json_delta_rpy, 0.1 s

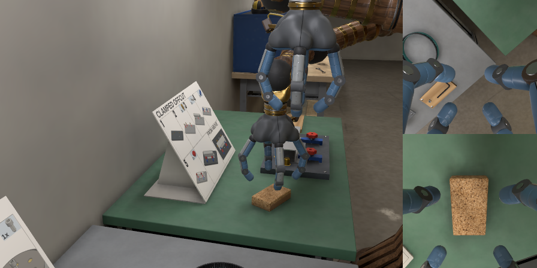R 509 429 907, -1 0 -100, -32 95 0, 107, tips 0 -64 179, 64 0 179, 0 63 179, -63 0 179. L 438 680 1183, 0 0 -100, 0 -100 0, 60, tips 0 40 179, 40 0 179, 0 -40 179, -39 0 179. Base. Camera 395 1501 1397, 27 -91 -33, -96 -28 -1

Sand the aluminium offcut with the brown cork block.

{"right": {"position": {"x": 0.1, "y": -0.3, "z": 0.1}}}
